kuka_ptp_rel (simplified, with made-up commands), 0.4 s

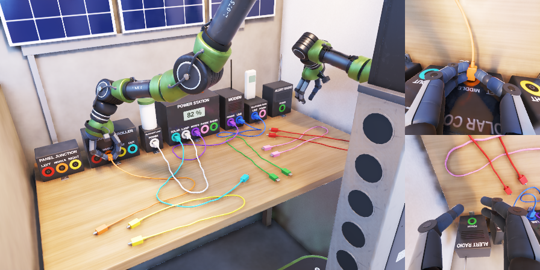R joints -9 -12 114 -41 -97 -84, 418 -243 134, 17 0 -99, 0 100 0, 31, tips 0 -24 145, 12 23 146, -12 23 147. L joints 32 26 54 -29 -60 -110, 551 542 45, 8 -12 -99, 2 99 -12, 10, tips 0 12 143, 12 -15 147, -12 -15 146. Torso joints 734. Base. Camera -450 680 584, 80 -41 -45, -47 -88 -4

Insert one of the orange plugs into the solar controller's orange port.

R: GRIP(30.7)
L: PTP_REL {A1 -0.17, A2 0.11, A3 -0.42, A4 -0.78, A5 -0.60, A6 0.45}
L: GRIP(16.2)
L: SET_thumb({thumb_x 0.0, thumb_y 30.2, thumb_z 16.4})
L: SET_index({index_x 0.0, index_y -29.2, index_z 12.8})
L: SET_middle({middle_x 0.0, middle_y -28.3, middle_z 12.2})
